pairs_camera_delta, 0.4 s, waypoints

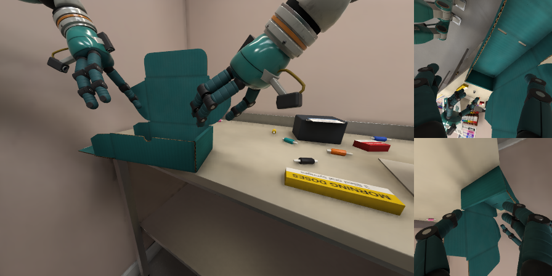R 20 -46 282, -51 52 68, -75 11 -65, 72, tips 0 -47 146, 12 42 147, -12 42 147. L -186 -77 306, 44 88 21, -10 -18 98, 126, tips 0 84 140, 12 -83 141, -12 -83 141. Base. Head 22 19. Camera 162, 0 -95 -32

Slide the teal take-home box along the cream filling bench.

R: position x=-28 y=-21 z=+8 rotation rx=-11.7 ry=+18.1 rz=+1.9 grip=-5 thumb thumb_x=+0 thumb_y=+4 thumb_z=+0 index index_x=+0 index_y=-2 index_z=+0 middle middle_x=+0 middle_y=-2 middle_z=+0 | L: position x=-46 y=+3 z=+18 rotation rx=+5.9 ry=+22.5 rz=-1.3 thumb thumb_x=+0 thumb_y=+0 thumb_z=-1 index index_x=+0 index_y=-1 index_z=+0 middle middle_x=+0 middle_y=+0 middle_z=+0 | base forward=+0 left=+0 turn_left=+0.0 | head pan=-0.2 tilt=+0.0
